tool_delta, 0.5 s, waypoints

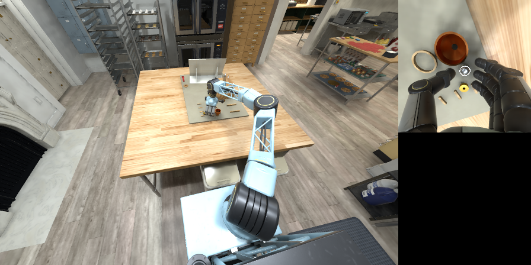R 113 833 934, 0 100 -1, -32 -1 -95, 40, tips 0 -33 176, 30 30 178, 0 30 178, -30 30 178. Base. Camera 1791, 0 77 64, 100 0 0

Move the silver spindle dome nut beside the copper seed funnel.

R500501523500500499499t500499500i500500500m500499500r500500500 B500500500
